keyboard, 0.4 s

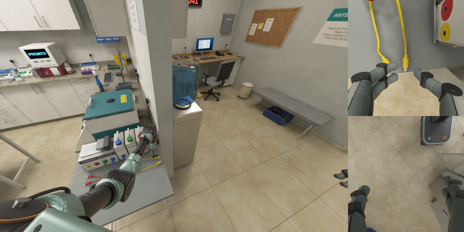R 559 353 118, 0 100 0, -97 0 26, 126, tips 0 -75 146, 12 74 147, -12 74 147. L -139 758 483, 4 100 1, -18 0 98, 27, tips 0 22 146, 12 -21 147, -12 -21 147. Base. Head 15 40. Camera 1655, 0 64 77, 100 0 0

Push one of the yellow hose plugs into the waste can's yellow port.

L> f42 k1 j1 x4 thumb 0 -2 0 index 0 2 0 middle 0 2 -1
